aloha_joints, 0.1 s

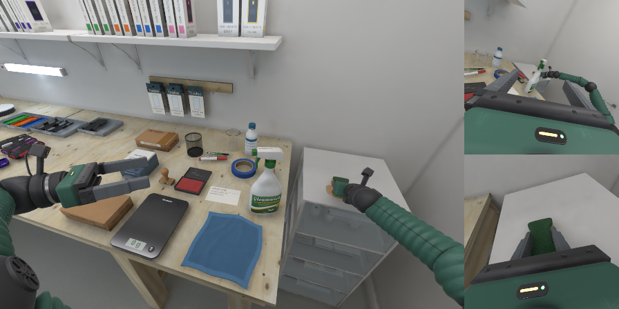R joints 25 58 53 72 87 -25 58, 816 -152 908, 82 8 -56, 9 -100 0, 45. L joints 102 5 28 109 73 112 78, 345 363 1186, 73 -68 -7, -65 -72 25, 110. Torso joints 485. Base. Head 23 36. Camera 112 35 1488, 74 32 -59, 40 -92 0
[1.773, 0.079, 0.494, 1.897, 1.278, 1.953, 1.364, 1.00, 0.440, 1.012, 0.919, 1.248, 1.519, -0.438, 1.006, 0.41, 0.485, 0.000, 0.000, 0.000, 0.408, 0.634]

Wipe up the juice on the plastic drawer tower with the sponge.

[1.772, 0.081, 0.495, 1.896, 1.278, 1.951, 1.365, 1.00, 0.388, 1.008, 0.905, 1.249, 1.483, -0.462, 1.075, 0.39, 0.485, 0.000, 0.000, 0.000, 0.408, 0.634]
